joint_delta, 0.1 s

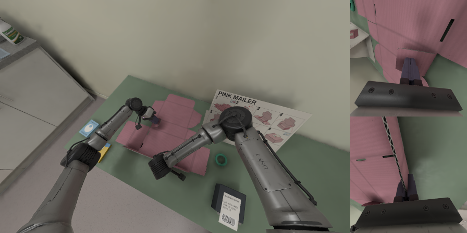R joints 75 2 -117 115 56 -80 52, 297 50 48, 17 -5 -98, -92 34 -18, 2. L joints 45 27 -53 72 88 -80 9, 548 121 47, -21 -61 -77, 26 72 -64, 0. Torso joints 362. Base. Head 0 62. Camera 224 0 713, 47 0 -88, 0 -100 0

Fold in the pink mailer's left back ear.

R500501500500499505494498 L487480492491485520501505 B500500500 E501500
